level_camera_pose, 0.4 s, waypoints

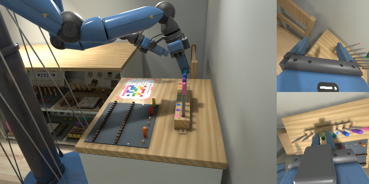R 156 308 721, 33 94 -8, -23 0 -97, 24. L 98 323 987, 84 54 -1, 18 -29 -94, 94. Base. Camera 1273, -4 48 88, 100 9 0
R539577430533594492477500403024 L524581497584554499518471406094 B500500500

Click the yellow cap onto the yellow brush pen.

R524575432
